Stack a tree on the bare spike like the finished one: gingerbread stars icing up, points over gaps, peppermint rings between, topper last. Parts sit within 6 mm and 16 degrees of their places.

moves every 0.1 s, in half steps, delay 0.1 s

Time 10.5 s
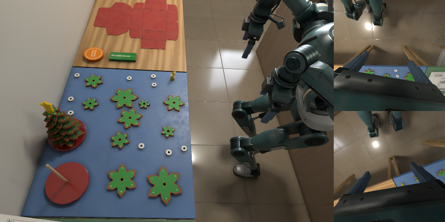C557 R591652432501600500478500403110e615608502 L589649354500600500478499402110e633604294

hold
R500494500 L500494500
R500482500e500482500 L500482500e500482500
R500464500e500464500 L500464500e500464500
R500452500e500454500 L500452500e500452500
R500446500e502452499 L500446500e501450502
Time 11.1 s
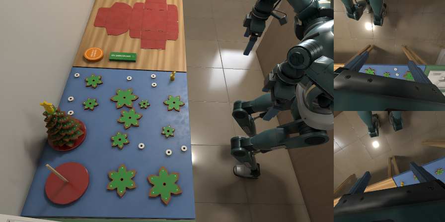C557 R591647432501600500478500403110e615604502 L589643354500600500478500402110e633600294

R500450500e502454499 L500448500e501452502
R500456500e500456500 L500456500e500456500
R500464500e498460501 L500466500e499460498
R500478500e498470501 L500480500e497472497
L500492500
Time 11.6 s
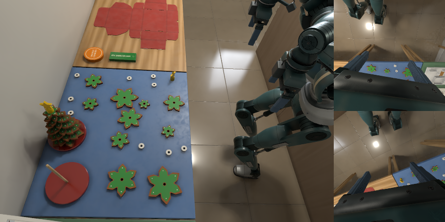C557 R591635432501600500478500402110e615591502 L589631354500600500478499402110e633587294

hold
hold
hold
hold
R498500504497506500460 L502500499501494502487
R496502508497514500460 L506500498504486502500
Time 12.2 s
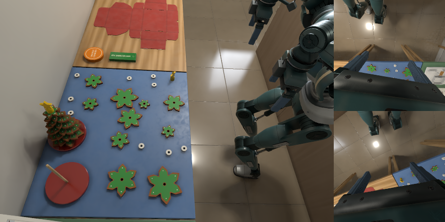C557 R591635432501600500478500403110e615591502 L589631354500600500478499402110e633587294

R493504516494528499460 L512498495507474502500
R488504523490540498460 L515496493510462502500
R484506534486554496460 L518500490515450503500
R479510543483564496460 L518504490519440505500
R475512549480570498500e537512560 L516508492523442502500
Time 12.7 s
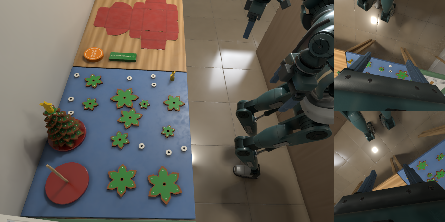C557 R588636439501600491445493417065e619594512 L593631352495599509511509401097e638599287

R474512553479574499500e544514562 L513508494523448499500e491598474
R472514557479574499500e547518560 L507510499520458496500e493576485
R469516560477574498500e548524559 L504512502516468494500e519530492
R467516564476572499500e551524556 L501514502518470493500e560486494
R465516568476572502500 L500522503524466491500
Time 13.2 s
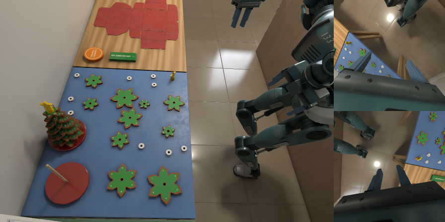C557 R581639451492597476408484465039e629597525 L595634352490597523547525415097e638614283

R464516569476572502500 L493542511533464480500
R462516570474572500500 L486560524539466468500
R460516574474572500500 L488572541533476452500
R460514577474570500500 L496572552521490441500
R461514579474570500500 L505554547507500445500
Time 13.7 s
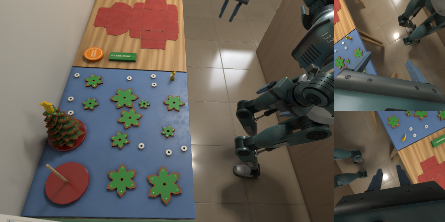C557 R570644472469589465410484540039e645607539 L593648358507586550578527443097e642613283

R463514577474568500500e543514521 L512532534496502457500
R472512567477558498500 L512514518490502472500
R479508556483546498500 L508506509492502484500
R485506538489530499500 L503502503495502494500
R491504523493520501500
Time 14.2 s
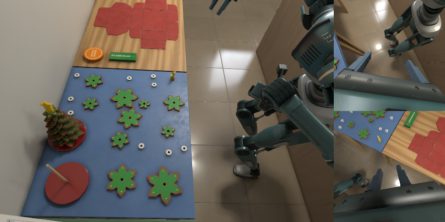C557 R562647489453583469442498581039e653610543 L595654365533582547581500442097e626627285

R496502511
L500500500500500500500
R500500500500500500500
hold
R500500500
B503502501
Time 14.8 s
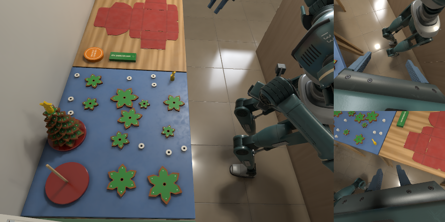C557 R562648491451582470447500585039e654610543 L595654365533582546581500441097e625627286

B509506503
B515511505
B521516507
B527521509
B533524510
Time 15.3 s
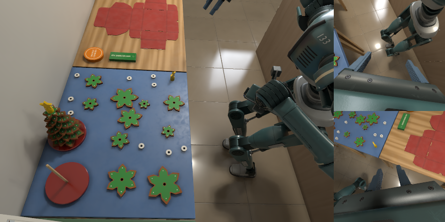C557 R552647486452582469446500584039e641610539 L588654360533582547582500443097e618627280

B538528512
B542531513
B545534515
B547536515
B550538516
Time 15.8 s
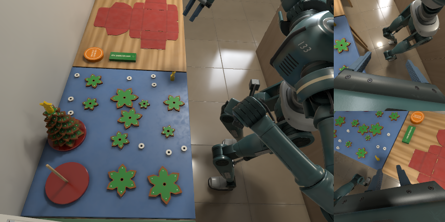C557 R528648471453582467442500582039e617610528 L569654347531582548584500446097e604627269

B552539517
B553540518
B553540517
B552539516
B550537516
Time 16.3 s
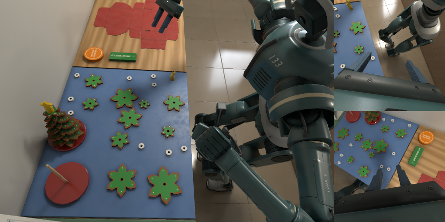C557 R490648444455582464437500578039e571610506 L539654323527582550588500452097e577627247

B547536516
B545534515
B541531514
B538528512
B533524510
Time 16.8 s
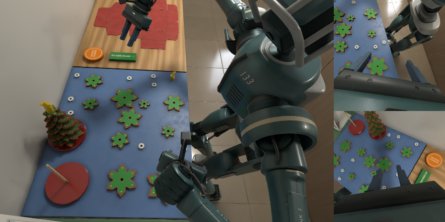C557 R461648421458582462433500574039e540610488 L517654303525582552590500457097e560627230

B527520509
B521516507
B515511505
B509507503
hold
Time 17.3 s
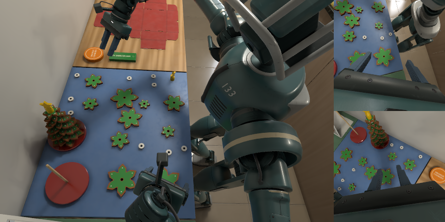C557 R447648410459582461431500572039e526610480 L506654293523582552591500459097e552627222

hold
hold
hold
hold
hold
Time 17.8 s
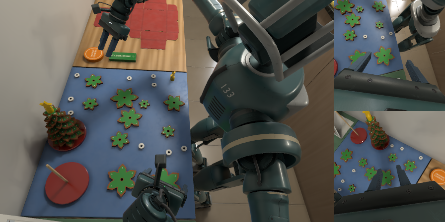C557 R447648409459582460431500572039e526610480 L506654293523582552591500459097e552627222

hold
R491510505498504501500 L500518500
R479522512498512501500 L497538500
R463542521497522503500 L497568500
R448556528495534507500 L494594499
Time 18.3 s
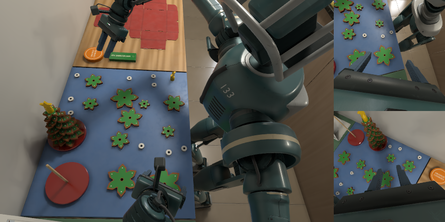C557 R443652412454581463437500578039e525612480 L505662293523582552591500459097e553626222

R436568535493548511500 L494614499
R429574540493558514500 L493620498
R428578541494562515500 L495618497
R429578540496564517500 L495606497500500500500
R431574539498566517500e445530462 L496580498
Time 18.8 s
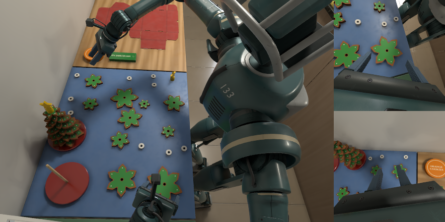C557 R426669421435574485477500597039e520616477 L504689292524582552591500459097e552631222

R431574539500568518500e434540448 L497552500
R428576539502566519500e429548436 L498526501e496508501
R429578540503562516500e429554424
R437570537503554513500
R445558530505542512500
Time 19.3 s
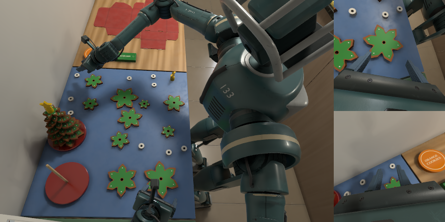C557 R408690431428564526534500594039e504627463 L503699292523582552591500459097e550636223

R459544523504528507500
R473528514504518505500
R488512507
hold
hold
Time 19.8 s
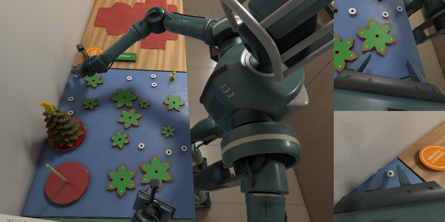C557 R400698435431560541551500586039e496636450 L503699292523582552591500459097e550636223

R500500500
L498500501
L493498514
L485496528
L475496549500498500500
L470500561
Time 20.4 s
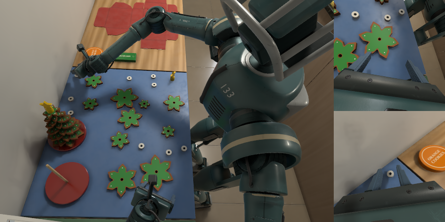C557 R400698435431560541551500586039e496636450 L501699296523582552591500459097e548638224

L472520560501498502500
L479542546500498500500
R500500500 L490544526500498500500
L498532510
L501520502
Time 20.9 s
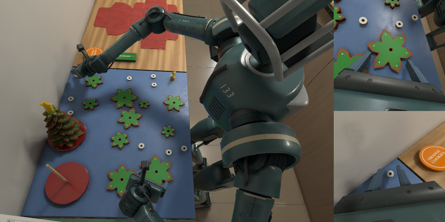C557 R400698435431560541551500586039e496636450 L496706308523582553592500461097e538651229

L500512500500500500474
hold
L500502500
L500502500
hold
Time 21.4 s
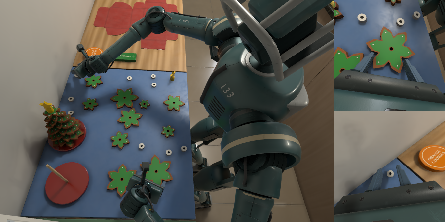C557 R400698435431560541551500586039e496636450 L496708308523582553592500461081e539652230

hold
hold
L498486501
L493468504500498500490
L480442514500488500500
L468424524500474500500
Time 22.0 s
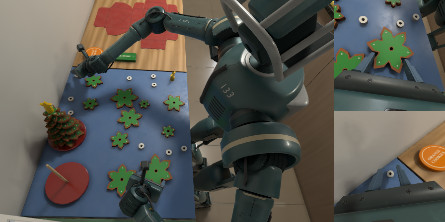C557 R400699435431560541551500586039e496636450 L495705308522582553592500462078e538651230

L451414532500454500500
L441416538500438500500
L435422541501430502500
L435430538501428502500
L436438532502428499500
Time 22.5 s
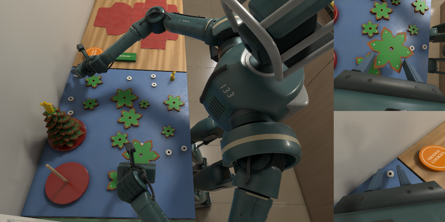C557 R400698435431560541551500586039e496636450 L482684316498582557600500504078e533648230

L437442531502428499500
L436446529500428500500
L434448526500428500500
L431450523502428499500
L428450520501428502500
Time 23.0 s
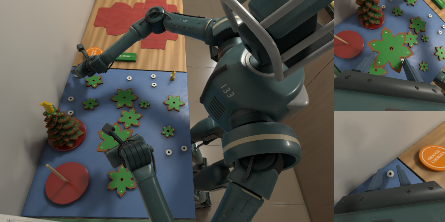C557 R400698435431560541551500586039e496636450 L464668325461582541572500569078e515650242

L421454514500428500500
L414458506500428500500
L413470489500434500500
L420482473500444500500
L445496468500462500500
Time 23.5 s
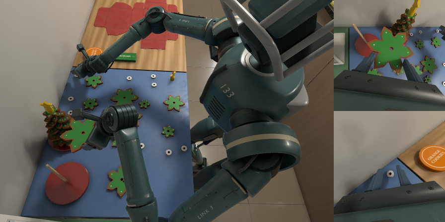C557 R400699435431560541551500586039e496636450 L444658326444582513523500597078e500647257

L470502473500478500500
L486504483498490501500
L493504488500494500500
hold
hold
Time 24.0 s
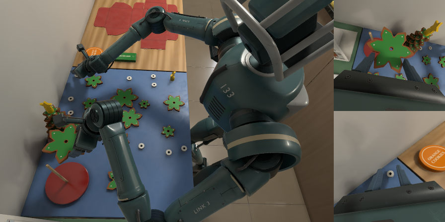C557 R400698435431560541551500586039e496636450 L435658320443582501502500600078e498646260

L500500500
hold
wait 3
R494508502 L490498485
R488518502 L479498465
R487534500 L467498444
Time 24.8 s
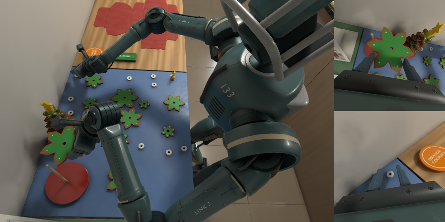C557 R399700436431560541551500586039e496637450 L434658318443582501502500600078e498645259

R488544502 L460498432
R494538502 L463498437
R498524501 L473498455498500501500
R500514500 L486498473
R500510500 L491500486
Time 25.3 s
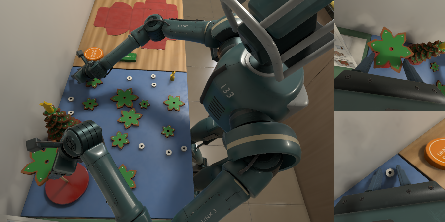C557 R397708436431560541551500586039e495643445 L426657303443582501502500600078e502644252

L496508493
R500500500500502500477 L499518498
L501526502
L501532502
L500550500
